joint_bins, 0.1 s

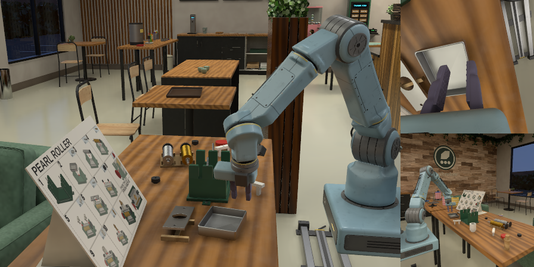R joints -56 33 -24 107 -14 62 -64, 431 253 84, -5 -26 -97, -98 19 0, 26. Torso joints 496. Base. Camera 399 1298 547, 14 -95 -27, -99 -14 0

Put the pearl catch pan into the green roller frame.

125 134 125 128 135 122 127 93 128 128 128 128
